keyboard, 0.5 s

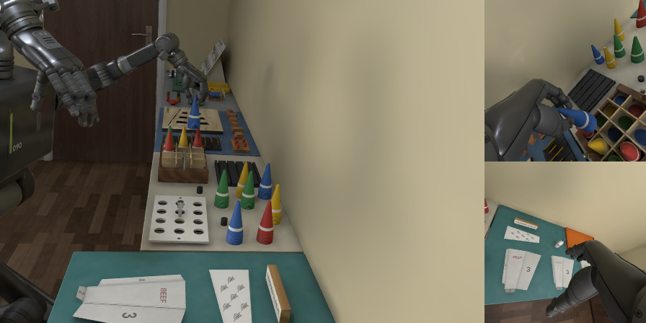R -291 245 761, 0 100 0, 95 0 -32, 96, tips 15 -12 123, 21 106 124, 4 106 125, -13 107 122, -28 104 102. L -130 427 1594, 6 100 -1, -98 6 18, 12, tips 15 -34 124, 24 -61 125, 6 -60 125, -10 -43 56, -22 -42 51. Base. Camera 680, 4 38 93, 99 -10 0

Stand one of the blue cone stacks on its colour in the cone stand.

L> a23 f66 s16 x12
